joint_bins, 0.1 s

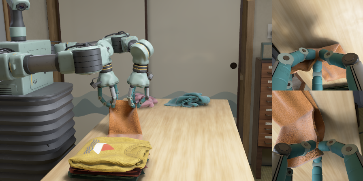R joints 94 8 -88 111 -127 107 122, 405 54 947, 12 7 -99, -60 80 -2, 5, tips 0 -11 143, 8 6 143, -9 4 143. L joints 99 17 -99 83 -110 111 32, 506 68 946, -16 4 -99, 99 6 -16, 6, tips 0 11 145, 10 -5 144, -9 -6 144. Torso joints 327. Base. Camera 779 -1281 1290, -19 96 -20, 98 19 -3

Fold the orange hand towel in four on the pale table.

128 129 128 129 128 128 128 10 128 128 128 128 128 128 128 128 128 128 127 128 127 128 128 128 0 128 128 128 128 128 128 128 128 128 128 128 125 128
